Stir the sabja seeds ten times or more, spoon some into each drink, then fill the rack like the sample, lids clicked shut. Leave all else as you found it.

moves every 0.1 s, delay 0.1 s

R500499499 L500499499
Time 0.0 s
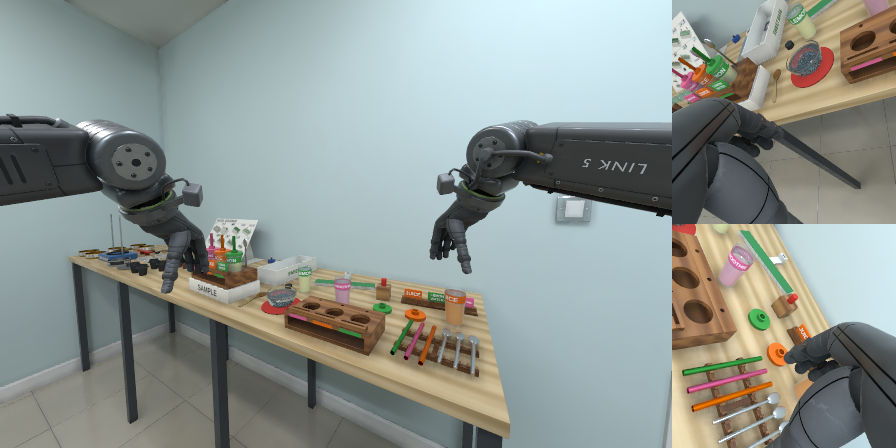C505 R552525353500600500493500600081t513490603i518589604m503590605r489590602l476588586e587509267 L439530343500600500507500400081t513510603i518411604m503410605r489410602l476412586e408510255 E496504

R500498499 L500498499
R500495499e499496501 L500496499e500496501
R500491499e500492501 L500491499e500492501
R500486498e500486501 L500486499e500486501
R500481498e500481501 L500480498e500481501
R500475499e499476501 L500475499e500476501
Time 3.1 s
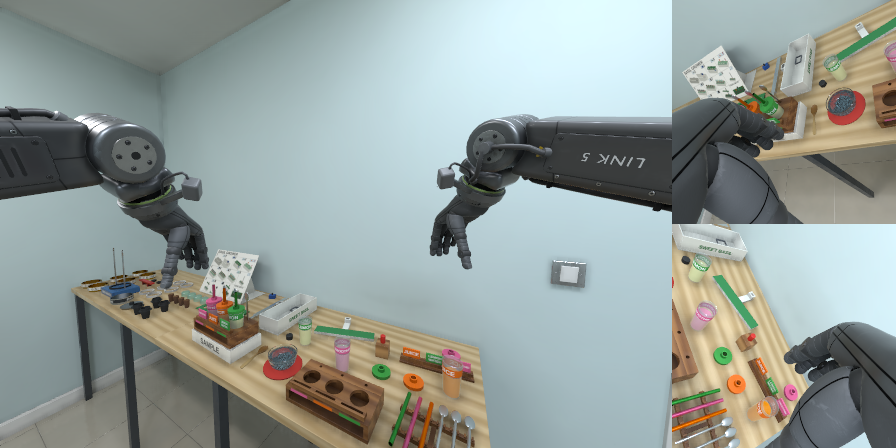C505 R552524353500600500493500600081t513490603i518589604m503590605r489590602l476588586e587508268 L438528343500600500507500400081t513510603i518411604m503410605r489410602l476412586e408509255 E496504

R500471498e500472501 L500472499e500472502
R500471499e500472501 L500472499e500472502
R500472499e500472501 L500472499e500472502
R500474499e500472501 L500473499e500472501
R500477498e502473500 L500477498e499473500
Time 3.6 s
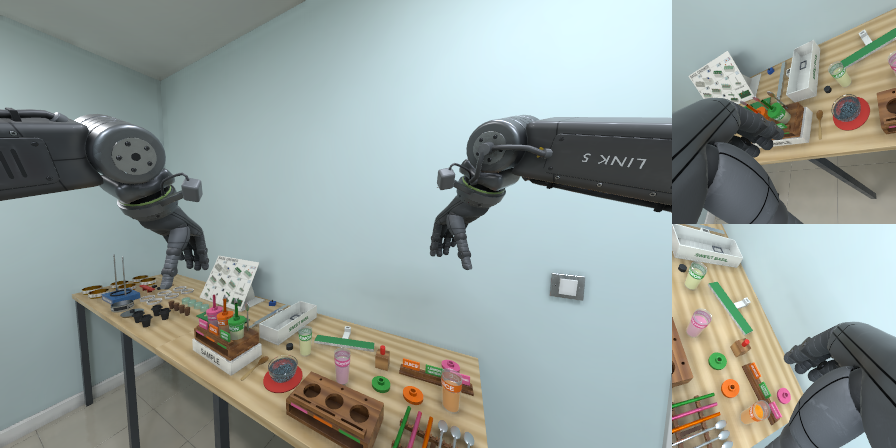C505 R552524353500600500493500600081t513490603i518589604m503590605r489590602l476588586e587508267 L438528343500600500507500400081t513510603i518411604m503410605r489410602l476412586e408509255 E496504

R500481498e502478500 L500482498e499478500
R500487498e501485501 L500487498e499485501
hold
hold
hold
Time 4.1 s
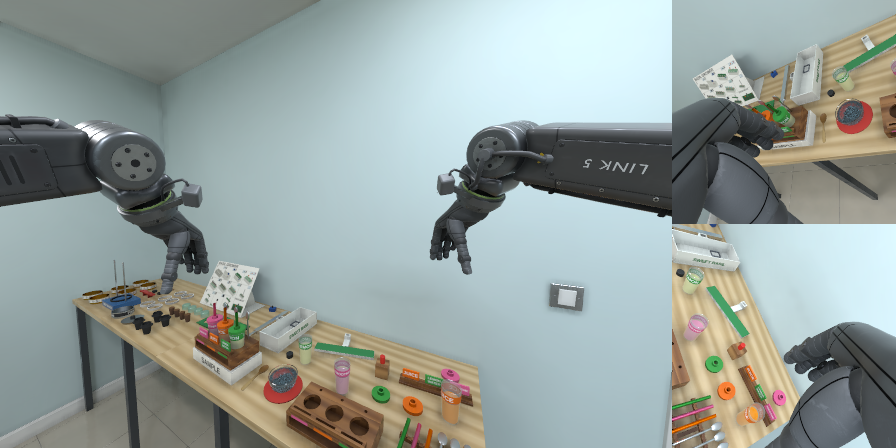C505 R552526353500600500493500600081t513490603i518589604m503590605r489590602l476588586e588509267 L438530343500600500507500400081t513510603i518411604m503410605r489410602l476412586e408510255 E496504

hold
hold
R505514499505500500500e517509499 L493513499505500500500e484510498
R511531500509500501500e534521497 L485529500509500501500e467523496
R517549502513500501500e551536496 L477546500513500501500e451539494
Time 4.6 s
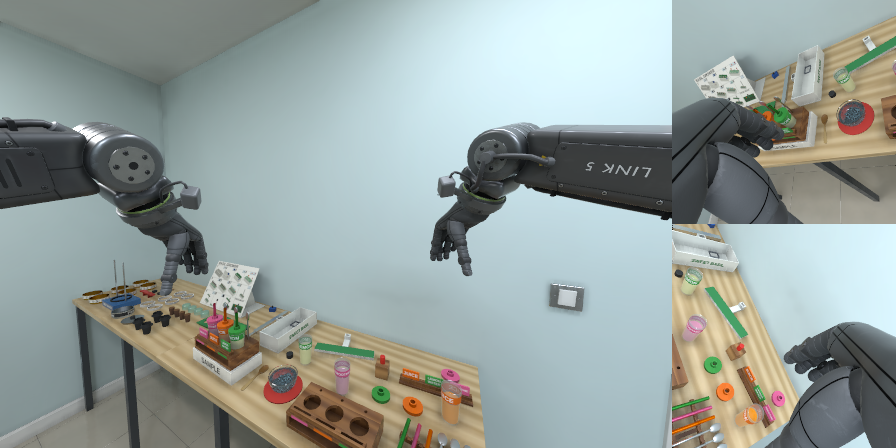C505 R553528353500600502493498600081t513490603i518589604m503590605r489590602l476588586e588509267 L437532343500600502507502400081t513510603i518411604m503410605r489410602l476412586e407510255 E496504

R520558502516500501500e557549498 L473554501516500501500e445552494
R521563502518500501500e558560499 L471559501518500501500e444562494
R521565502519500502500e554568500 L470560501519500501500e448569493
R521566502519499502500e548573498 L470561501519500501500e455569489
R522566502519500502500e541571493 L469561500519500501500
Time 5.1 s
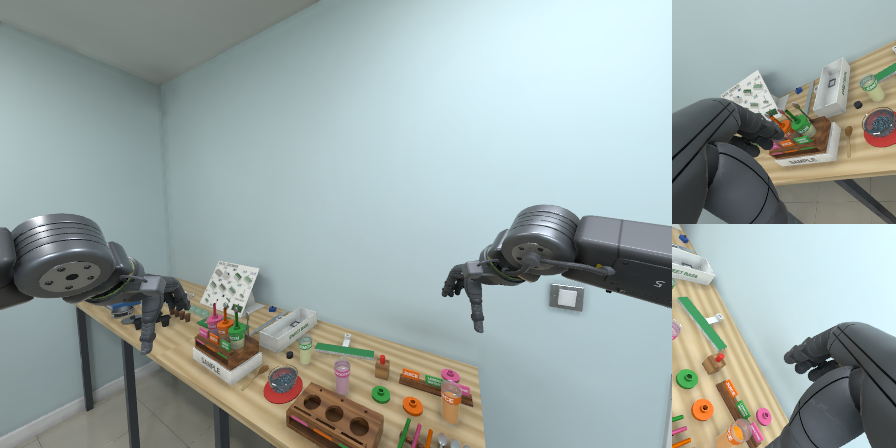C505 R562554355498596527493473596081t513490603i518589604m503590605r489590602l476588586e614534266 L425556345498596527507527404081t513510603i518411604m503410605r489410602l476412586e382536251 E496504

R522566502519500501500e534569489 L469561500519500501500
R522564501518500501500e527563485 L471560500518501501500
R519558501516500501500 L474555500516501501500e483550479
R516549501514500501500 L478546500513501501500e488542482
R511532500 L485530499509500501500e494527489
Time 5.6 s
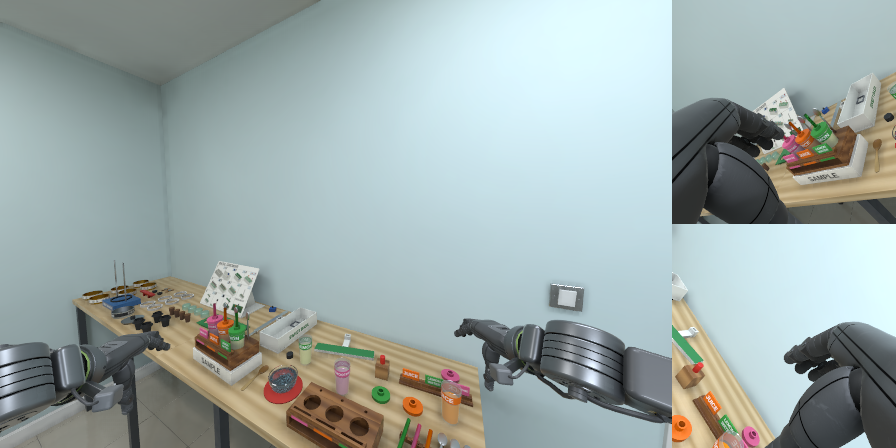C505 R569577357497588547494453588081t513490603i518589604m503590605r489590602l476588586e624555262 L415577346497588547506547412081t513510603i518411604m503410605r489410602l476412586e374554244 E496504

R506517500 L492515499
R502506499
R501501499501500500500
hold
hold
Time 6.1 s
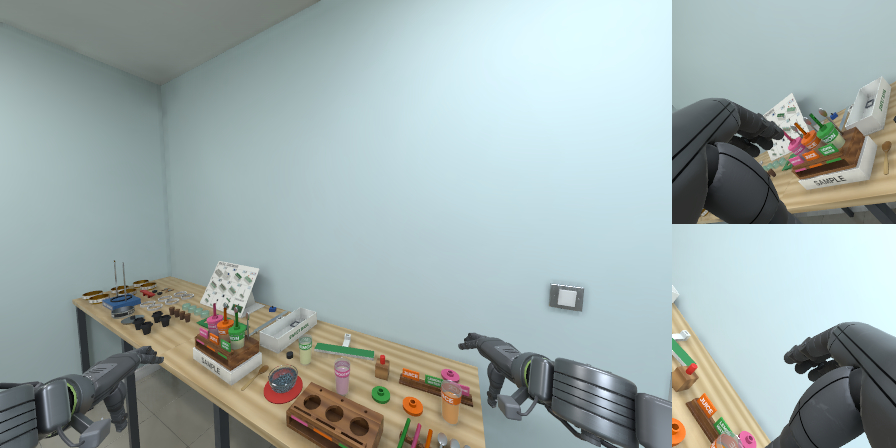C505 R571583358496585552494448585081t513490603i518589604m503590605r489590602l476588586e626561259 L412583347497585552506552415081t513510603i518411604m503410605r489410602l476412586e372561241 E496504

hold
hold
hold
R500498498 L499498498
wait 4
E500502
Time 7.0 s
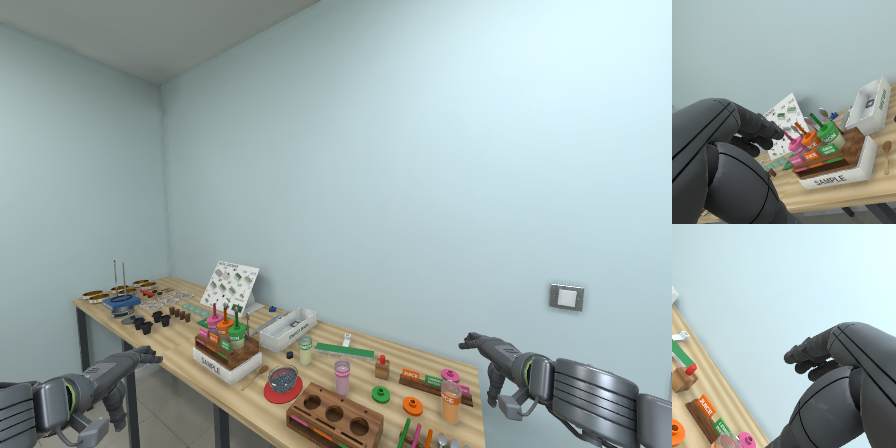C505 R571583358496585553494447585081t513490603i518589604m503590605r489590602l476588586e626561259 L412583346497585552506552415081t513510603i518411604m503410605r489410602l476412586e372561241 E496504

E504519
E511549
E518581
E523602
E523602
E518581
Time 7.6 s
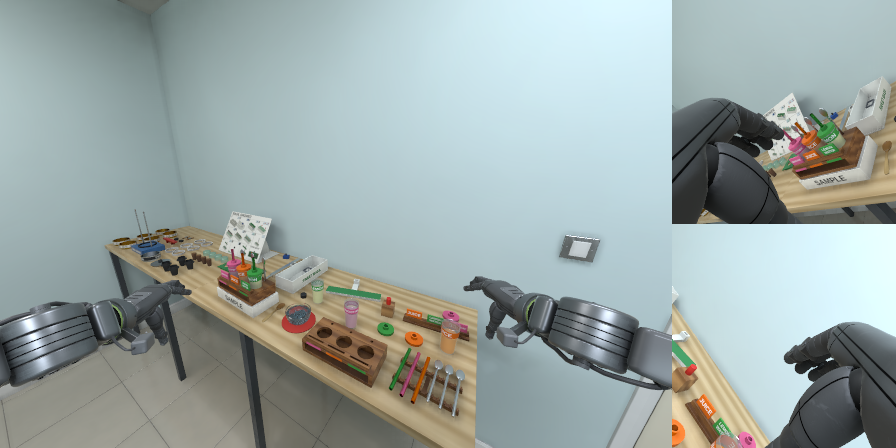C520 R578577353499585553499447585081t513490603i518589604m503590605r489590602l476588586e627555251 L418577351499585552501552415081t513510603i518411604m503410605r489410602l476412586e373555247 E499519

hold
hold
hold
hold
hold
